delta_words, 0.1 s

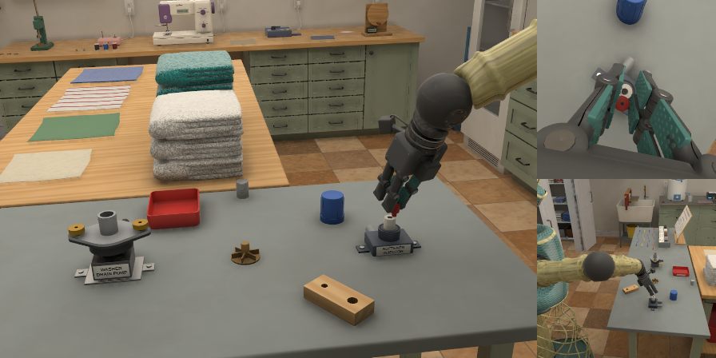R 216 449 968, -22 88 41, 89 1 46, 16. Base. Camera 563, -1 39 92, 100 3 0

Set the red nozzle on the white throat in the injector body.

R left 1 away 2 close 7 B500500500
